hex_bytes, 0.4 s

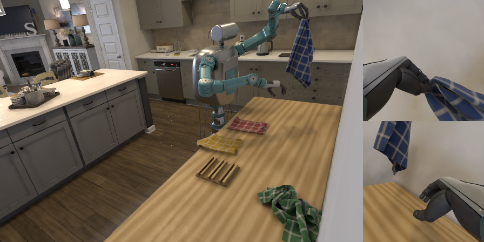R 564 538 1406, 47 85 25, 86 -38 -34, 34, tips 15 22 124, 21 71 125, 4 72 125. L 758 115 1567, 59 69 -41, -30 66 69, 0, tips 15 -35 125, 21 -48 125, 4 -50 126. Base. Camera 1616, -5 43 90, 99 11 0

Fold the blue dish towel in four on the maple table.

800800800800800800A32800800800800800800800800800800800800800800800FFF800800800800800800800800800800800800
